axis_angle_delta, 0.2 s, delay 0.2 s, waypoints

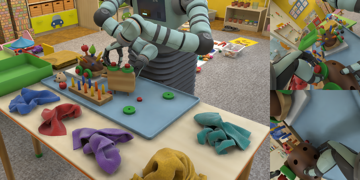R 471 134 81, 97 15 21, 20 4 -98, 34, tips 14 6 104, 14 68 105, 5 38 53. L 528 122 157, -3 -4 -100, -43 90 -2, 34, tips 12 -17 105, 20 -63 106, 5 -63 105. Base. Camera 1280 909 609, -66 -58 -47, -66 75 -1

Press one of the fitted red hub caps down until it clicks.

right position: 0.0 0.0 0.1; rotation: 0.02 1.00 0.09 0.2; gripper: 2.0; thumb: 0.1 3.0 -0.6; index: 0.1 -2.4 -0.4; middle: 0.0 0.0 0.0
left position: 0.0 0.0 0.2; gripper: 3.5; thumb: 0.0 0.1 0.0; index: 0.0 -0.1 0.0; middle: 0.0 -0.1 0.0
base: 0.0 0.0 0.0
